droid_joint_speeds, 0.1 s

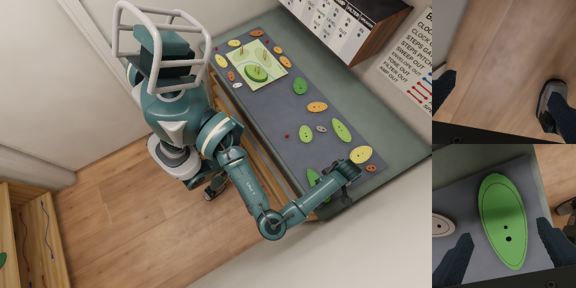R joints 119 114 -111 104 -101 98 104, 246 -590 867, -1 -2 -100, -92 39 0, 76. L joints 20 35 -114 47 -148 10 -102, 153 362 340, 0 1 -100, 0 -100 -1, 110. Torso joints 322. Base. Camera -138 -457 1773, 21 32 -92, 71 -70 -8

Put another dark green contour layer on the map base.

[0.12, 0.07, -0.36, -0.02, -0.13, -0.24, -0.01, 0.31, 0.00, 0.04, 0.03, 0.06, -0.04, 0.03, 0.00, 0.00, -0.006, 0.000, 0.000, 0.00]
